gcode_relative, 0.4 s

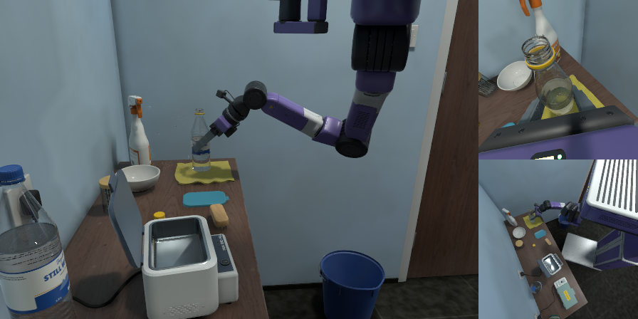R 864 55 110, 66 32 -68, 43 -90 -1, 60. Camera -12 877 501, 61 -71 -35, -76 -65 -1

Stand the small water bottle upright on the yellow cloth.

G91 G1 X2.6 Y-3.9 Z-15.1 A-0.1 B0.2 C-0.2 S54.0
